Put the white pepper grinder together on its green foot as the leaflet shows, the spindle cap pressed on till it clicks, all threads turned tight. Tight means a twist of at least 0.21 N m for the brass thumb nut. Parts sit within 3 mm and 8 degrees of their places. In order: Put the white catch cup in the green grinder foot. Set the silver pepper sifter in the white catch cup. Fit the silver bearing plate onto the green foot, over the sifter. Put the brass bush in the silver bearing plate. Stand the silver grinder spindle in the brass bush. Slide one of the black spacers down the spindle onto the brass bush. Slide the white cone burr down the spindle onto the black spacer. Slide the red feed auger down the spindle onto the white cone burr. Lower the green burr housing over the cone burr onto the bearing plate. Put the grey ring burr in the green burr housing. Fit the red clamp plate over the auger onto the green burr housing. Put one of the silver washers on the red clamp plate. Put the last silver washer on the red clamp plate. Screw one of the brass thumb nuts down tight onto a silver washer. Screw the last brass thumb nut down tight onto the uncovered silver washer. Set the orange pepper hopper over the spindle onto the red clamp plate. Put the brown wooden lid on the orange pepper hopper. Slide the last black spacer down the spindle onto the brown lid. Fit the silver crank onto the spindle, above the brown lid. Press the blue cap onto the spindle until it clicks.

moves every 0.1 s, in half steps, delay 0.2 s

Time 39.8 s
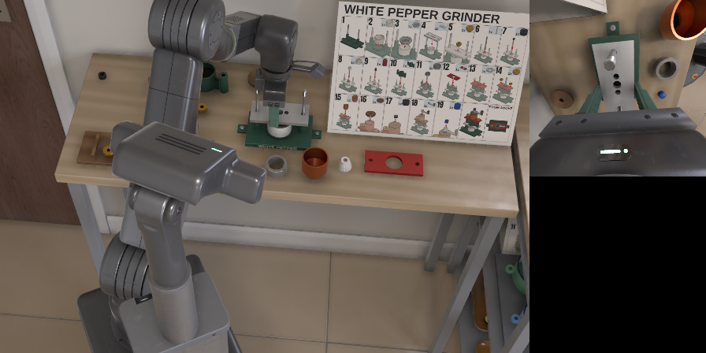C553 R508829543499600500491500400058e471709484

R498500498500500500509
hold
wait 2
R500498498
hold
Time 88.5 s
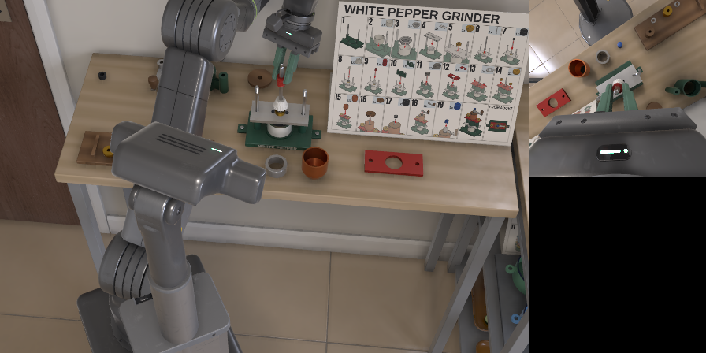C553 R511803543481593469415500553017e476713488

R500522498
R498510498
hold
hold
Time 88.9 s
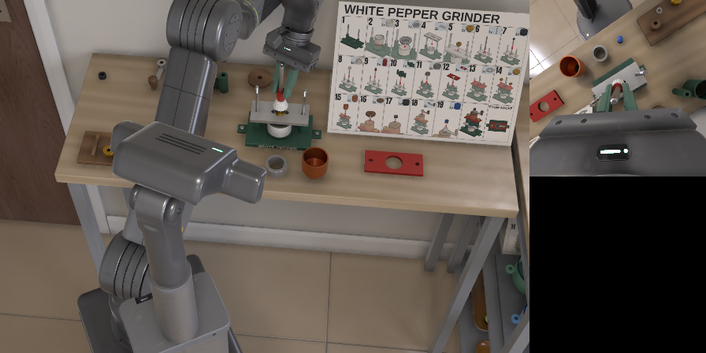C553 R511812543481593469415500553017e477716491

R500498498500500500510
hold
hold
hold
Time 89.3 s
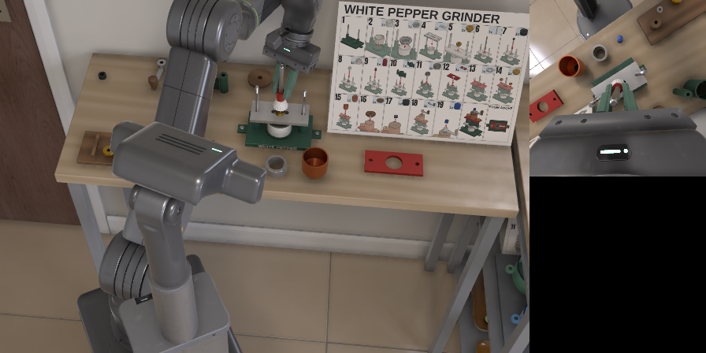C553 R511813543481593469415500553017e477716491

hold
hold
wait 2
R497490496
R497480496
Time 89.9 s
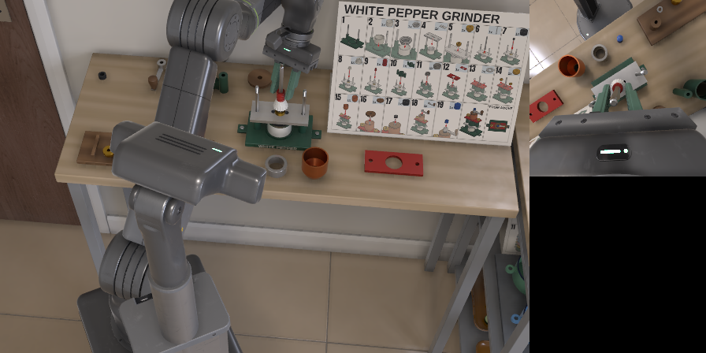C553 R511813543481593469415500553027e477716491

R500458498
R500436498
R499416496
R498404498
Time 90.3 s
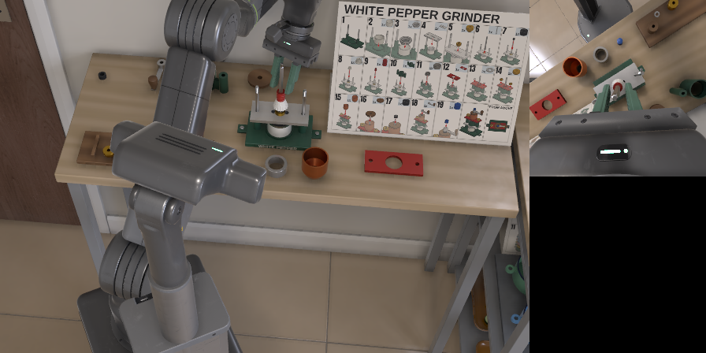C553 R511806543481593469415500553027e476714490

R496402501
R492412501500504500500
R479438511500510500500
R465470524498516500540
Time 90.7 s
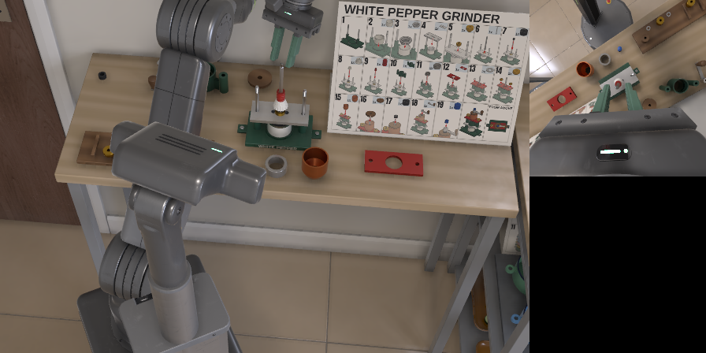C553 R511786543481593470415500553027e474710485

R449506538498524500540
R436534546500532502540
R429548551500536502535
R429554551500536500500
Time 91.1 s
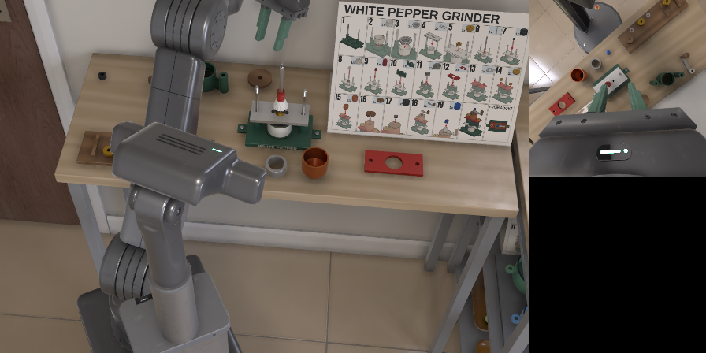C553 R504781549478593471422501563037e472710486

R433560551500536500500
R437564548502536502500
R440572546502536502500
R442574543502536500500
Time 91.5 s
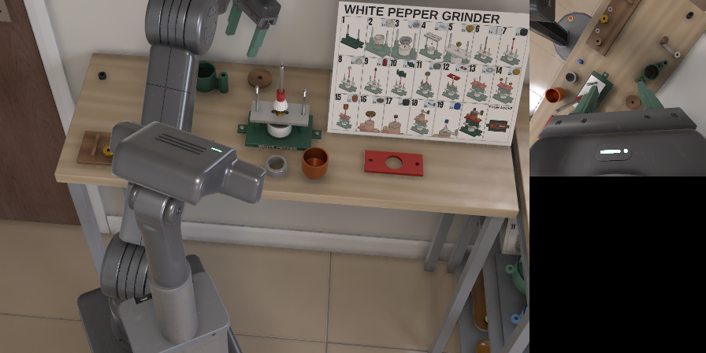C553 R487795562469593479445501584072e468714492

R444576543502536500500
R446576541500536502500
R451572538500534502500
R458564533502528500500
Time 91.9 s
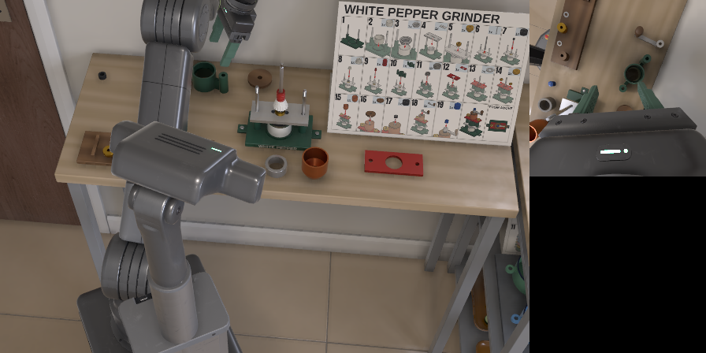C553 R474812573465593488470501595072e465719498

R469550523502520500500
R480536513502514500500
R490518503
hold
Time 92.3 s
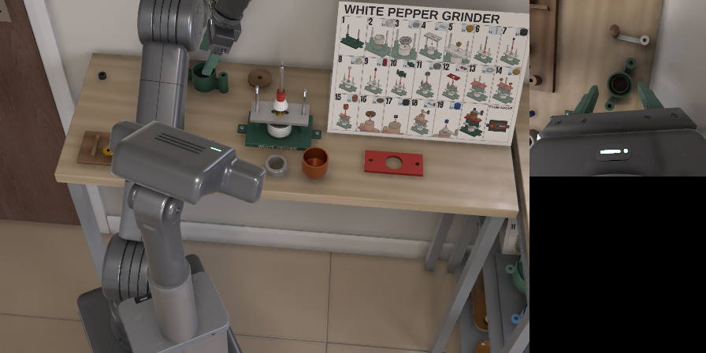C553 R466825580463593495489501599072e462725504

R500496498
hold
hold
hold
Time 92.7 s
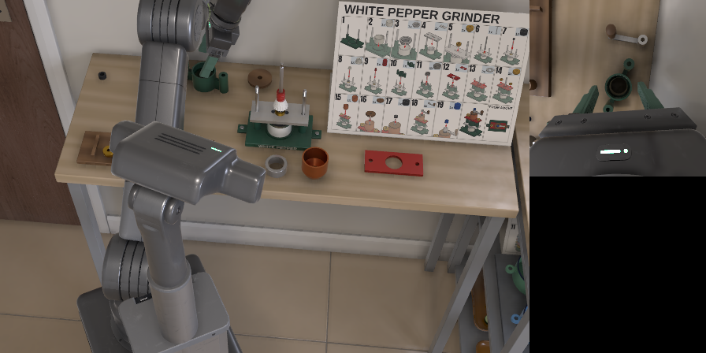C553 R466827580463593496491500600072e461726505

R500506498
R500516498
R500528498
R500536498
R500532498
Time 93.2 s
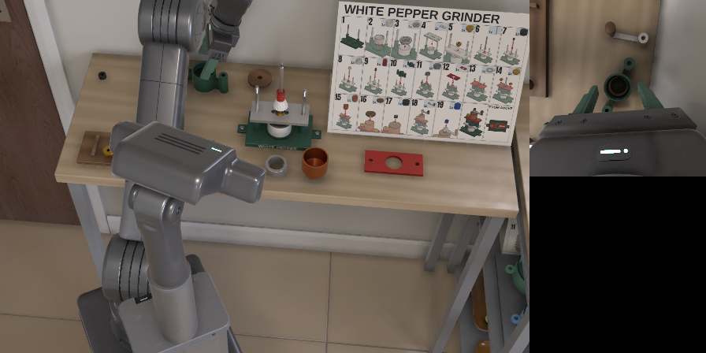C553 R466830580463593496491500600072e462727506

R499520496
R499508496
hold
hold
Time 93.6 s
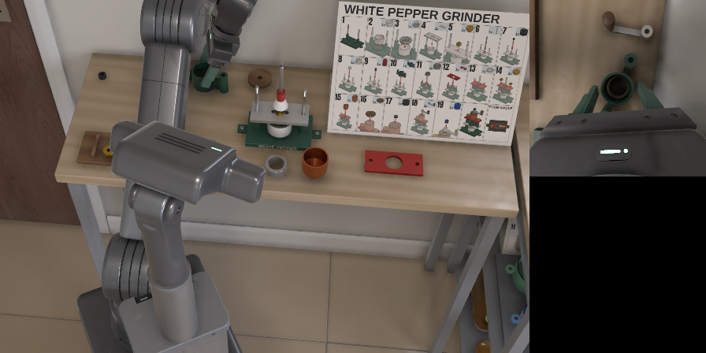C553 R466836580463593496491500600072e462730508

R500498498500500500460
R500498498500500500460
R500498498500500500460
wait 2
R498498498502500500460
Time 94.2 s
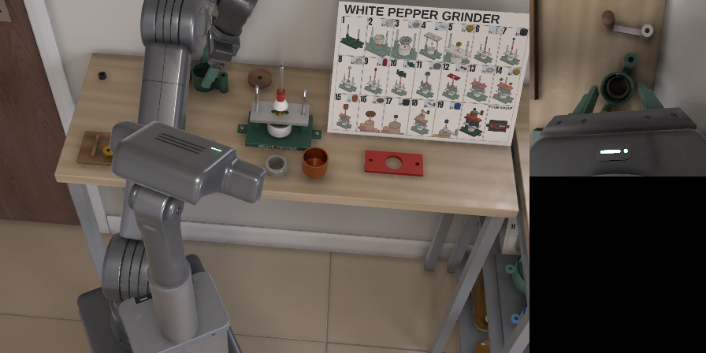C553 R466836580463593496491500600064e462730508

R498498498500500500490
R498498498500500500490
R500498498500502500490
hold
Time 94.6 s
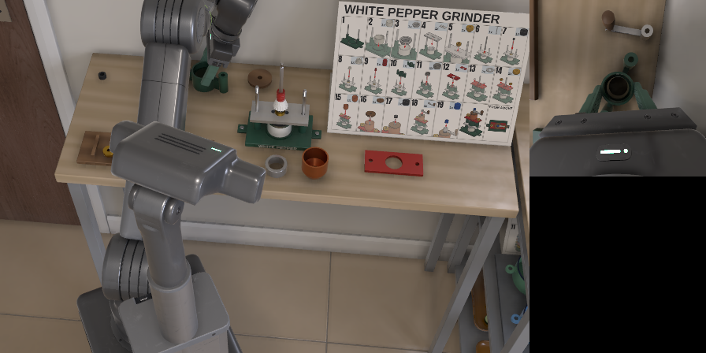C553 R466836580463593496491500600058e462730508

hold
R499498496
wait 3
R500490498
R501480496500498500500
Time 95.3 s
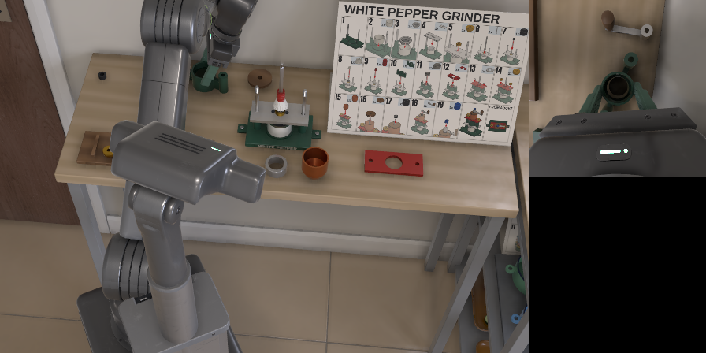C553 R466836580463593497491500600058e462730508

R505462493502496500500
R512446488502496500500
R521430479500494500500
R530420473500490500500
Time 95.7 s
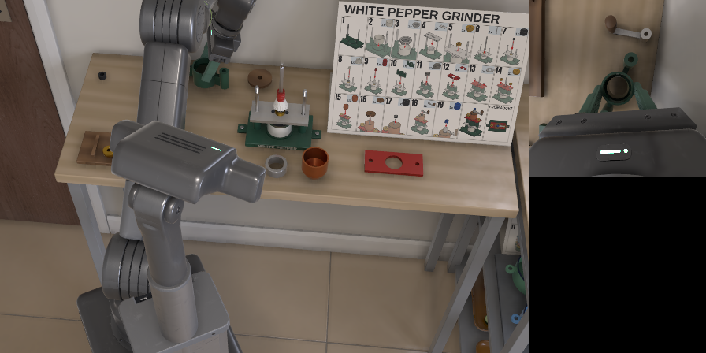C553 R467831580463593497490500599058e462728507

R536416468500490500500
R539416464498490500500
R541416463498490500500
R541416465500490500500
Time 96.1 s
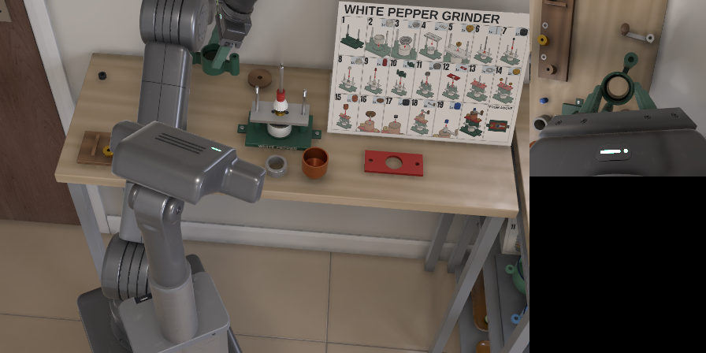C553 R474813574463593494483500599058e464720499

R541416463500490502500
R543418461500490502500
R547424460500488500500
R550430458500488500500
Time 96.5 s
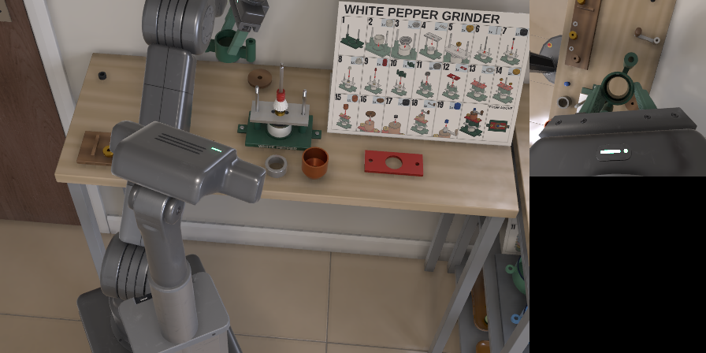C553 R483795566463593491475500597058e467713491

R557442451498490500500
R563450446500490500500
R564458444500490500500
R564464444500490500500
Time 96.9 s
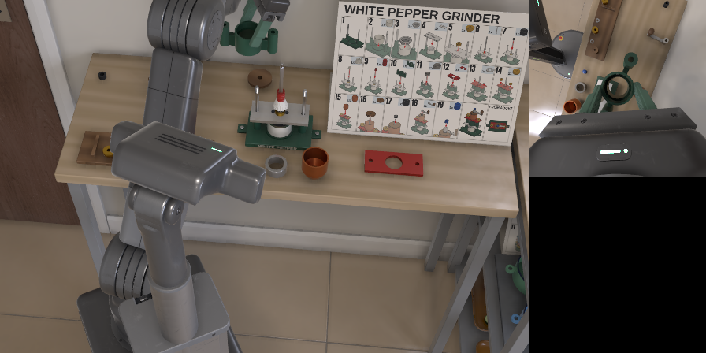C553 R495781556464592488467500595058e471708484

R556478453500490500500
R541492463500492500500
R525506476
R512512486498496498500
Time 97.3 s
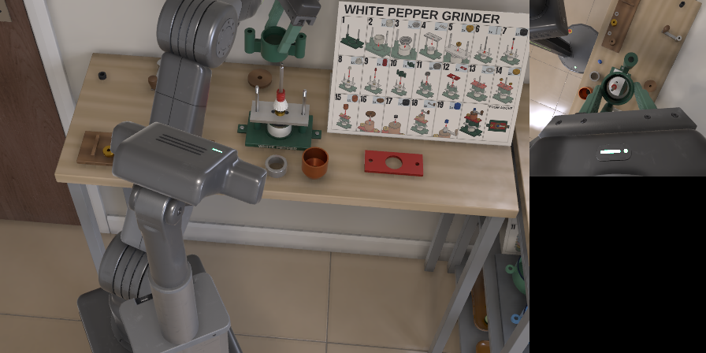C553 R508775545465592486460499592058e476706478

R503508493
R500502498500500500500
hold
hold
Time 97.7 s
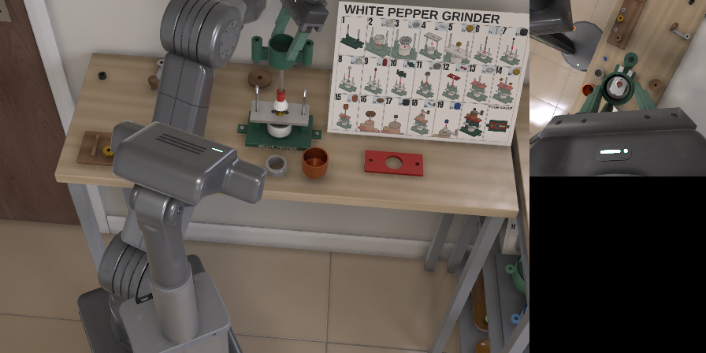C553 R511778542466592484458500591058e477706478

R498508498
R498522498
R498544498502500500500
R500560498
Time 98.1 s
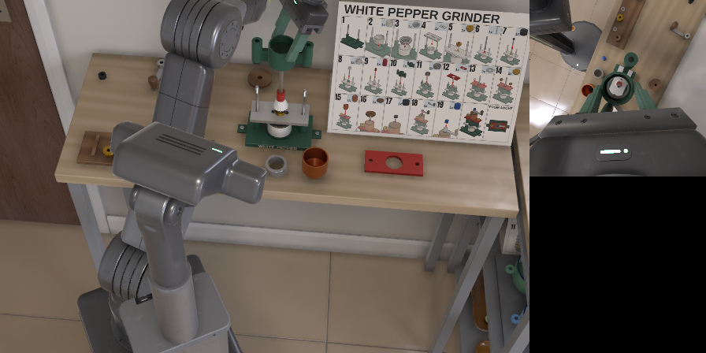C553 R511778543465592484459500591058e477706478

R500568498
R500568498
R497556496
R497544496
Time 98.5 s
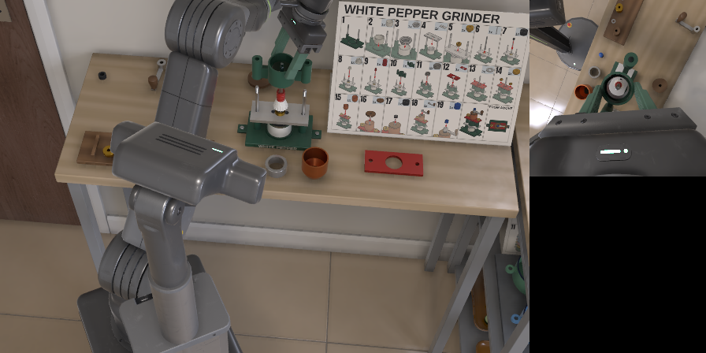C553 R511791543465593485459499591058e478708480

R500548498
R500558498
R498564498
R498564498
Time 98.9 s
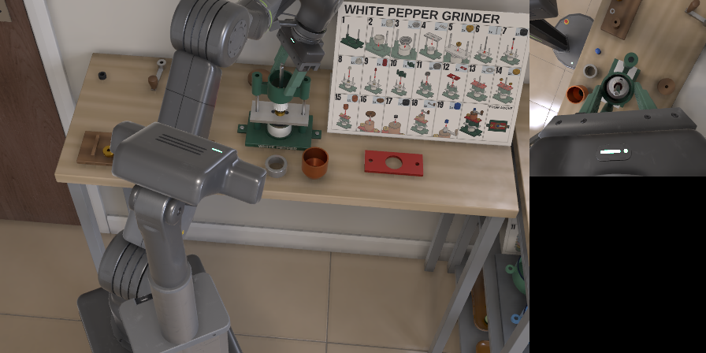C553 R511804543465593485459499591058e480711484

R498544498
R500526498
R500510498
hold
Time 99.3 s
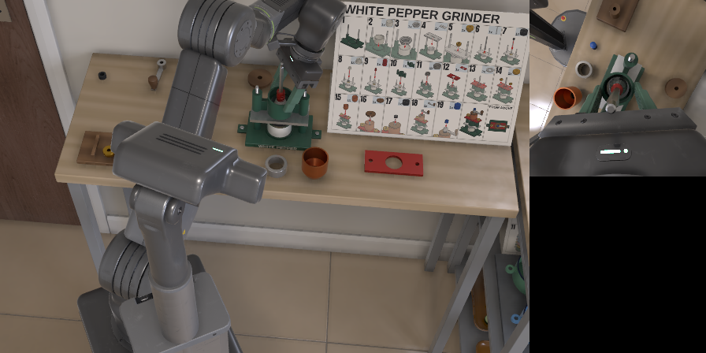C553 R511817543465593485459500591058e482715488

hold
R498498498500500500510
hold
hold
hold
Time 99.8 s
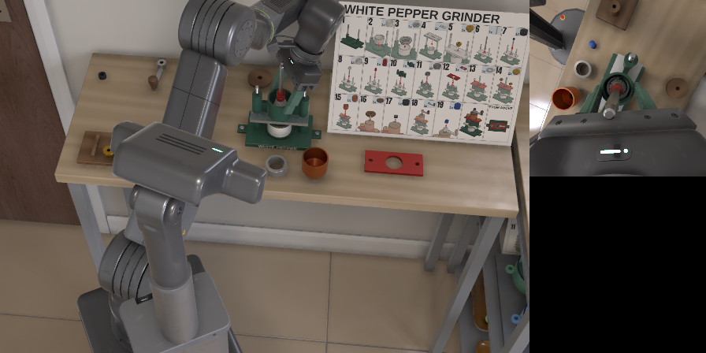C553 R511819543466593485459500591058e482716489

hold
R499500496
hold
hold
hold
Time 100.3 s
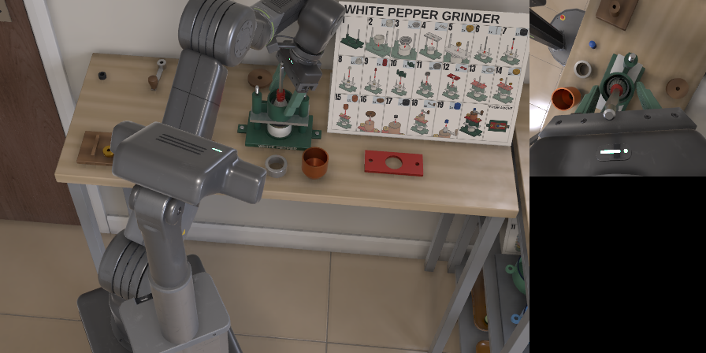C553 R511819543466593485459500591068e482716489

R500488498
R500476498
R498456498500502500500
R498434498500504500500
R498412498500504500500
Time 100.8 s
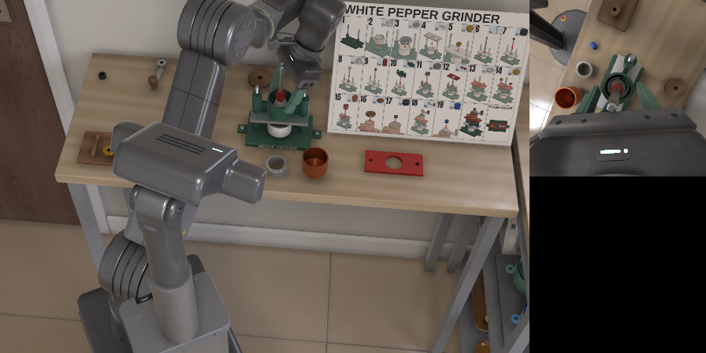C553 R511815543466593485459500591068e482715488

R499400496500506502500
R499398492498508502500
R498404486498508502500
R495422468498508502500
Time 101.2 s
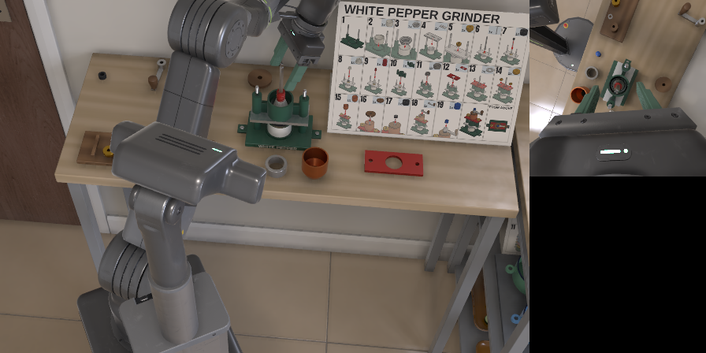C553 R511796542464592486463499593068e479709482

R494448448500508502496
R493488438500506502500
R493526438498506502500
R494560448498508502500
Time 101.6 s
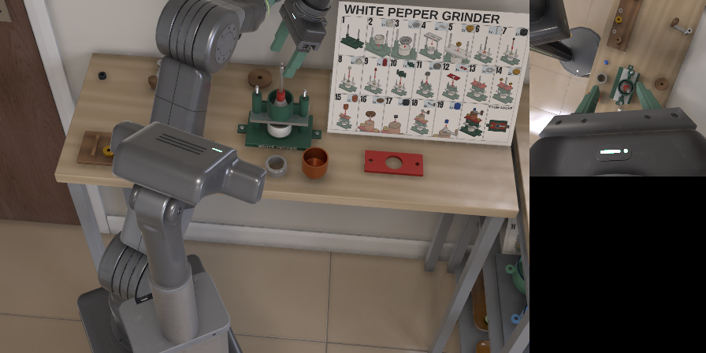C553 R510781534463592488469499595068e476703472

R496584460500508500500
R495596468500506500500
R496600472498506500500
R496602472498508500500
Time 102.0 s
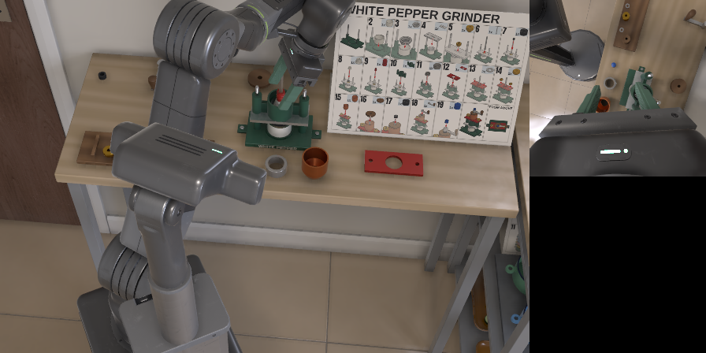C553 R509797524461591490474500597064e476700467

R496600472500508502500
R496594474500506502500
R497586478500506500500
R497566482
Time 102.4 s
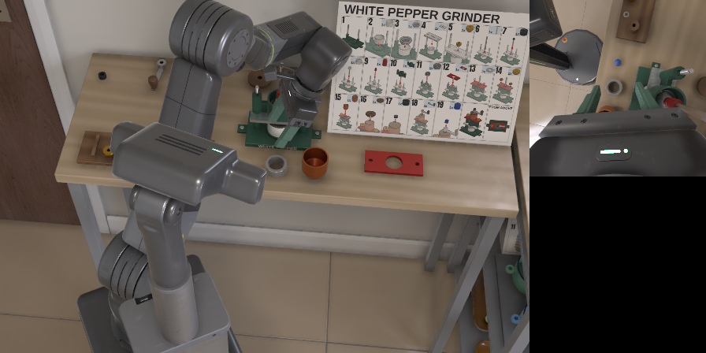C553 R508817519459591491479500598064e481704473

R498544488500502500500
R499522494
hold
R498498498
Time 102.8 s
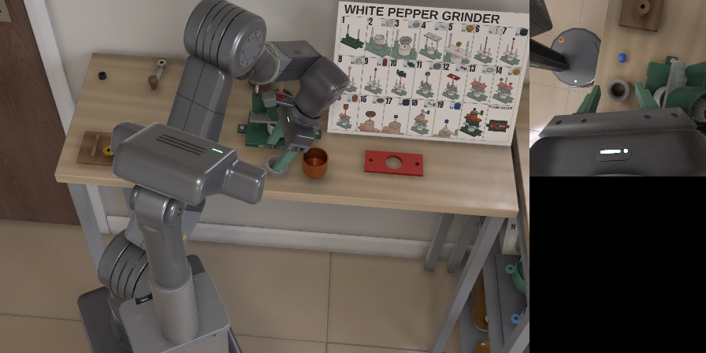C553 R508833515458590492482500598064e486709478

hold
hold
R500504500
R500510500502500498500
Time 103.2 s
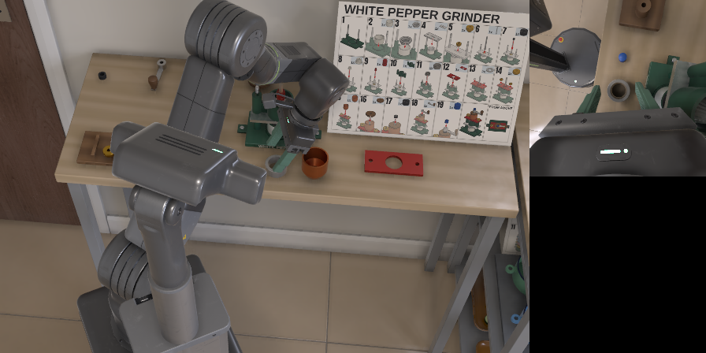C553 R508833515458590492482500598064e486710478

R500518498
R498524498
R500522498
R500516498
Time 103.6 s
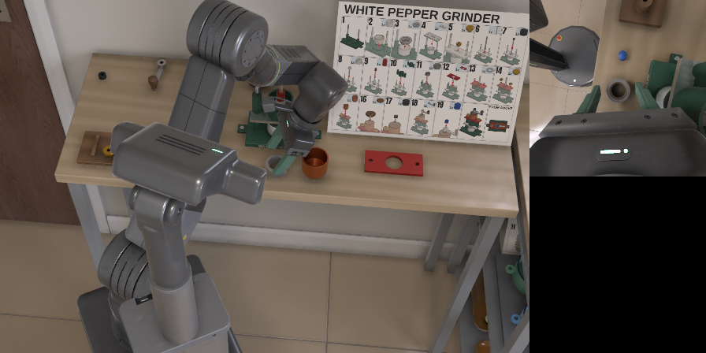C553 R508835515459591493482500598064e487711479

hold
hold
R498498498500502500460
R498500498500502500460
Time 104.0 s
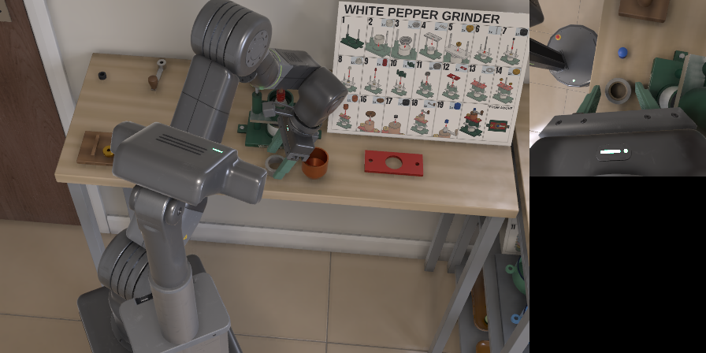C553 R508839515459591493482500598064e488713481

R498500498500500500460
hold
R500498500500500500460
R500498498500500500490
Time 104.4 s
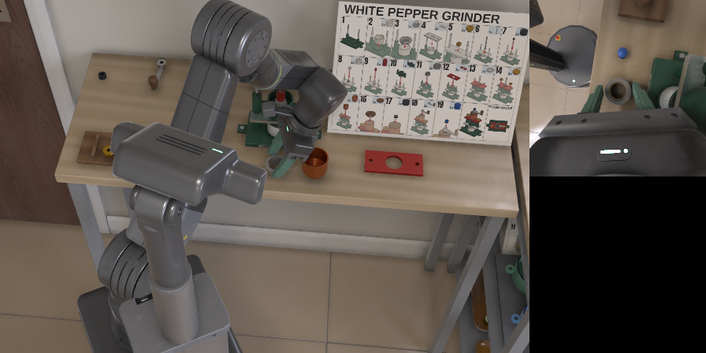C553 R508839515459591493483500598048e488713481

R500498498502500500490
R498498498502500498490
hold
hold
hold
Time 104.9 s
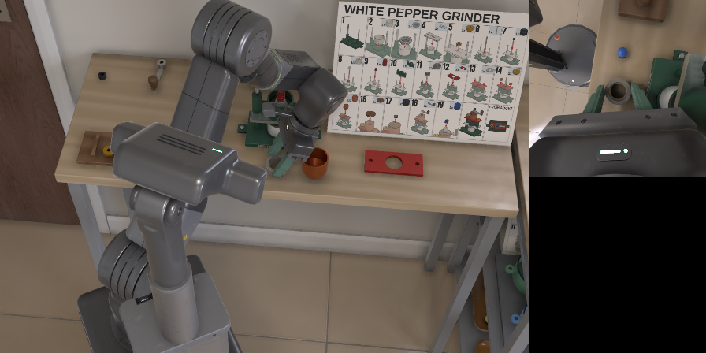C553 R508839515459591493483499598048e488712481

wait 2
R500492498
R500480498
R500460498
R498440500
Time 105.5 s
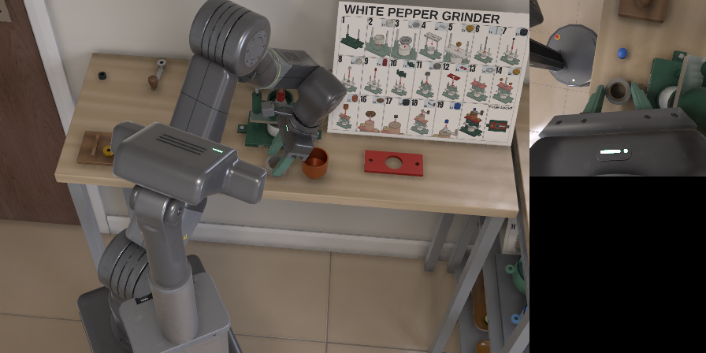C553 R508838515459591493483500598048e488712481

R498420500
R498406500
R499400504
R500400510
